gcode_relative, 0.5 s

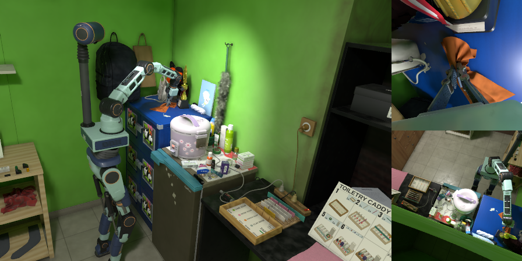R 617 345 193, 0 40 -92, 0 -92 -40, 3. Base. Camera -536 -1661 920, 55 75 -38, 82 -56 8

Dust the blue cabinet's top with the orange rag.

G91 G1 X17.7 Y83.5 Z0.5 A4.6 B-0.5 C-0.3 S2.3
